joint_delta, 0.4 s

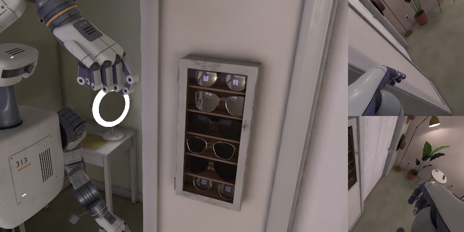R joints 152 27 -98 70 117 -98 54, 469 -116 1678, -5 21 -98, 100 -5 -7, 32, tips 16 14 111, 16 77 109, 6 44 74, -10 40 66, -21 39 60. L joints -30 29 -31 143 -19 -75 43, 273 152 984, 0 0 -100, -100 0 0, 96, tips 15 12 123, 21 -106 124, 4 -106 125, -13 -107 122, -28 -104 102. Torso joints 899. Camera 790 -596 1867, -34 86 -38, 93 38 3

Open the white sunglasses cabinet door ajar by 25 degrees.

R420513494504544631613488t502512494i502493497m500500498r500500498l500500498 L501500500500501499499500
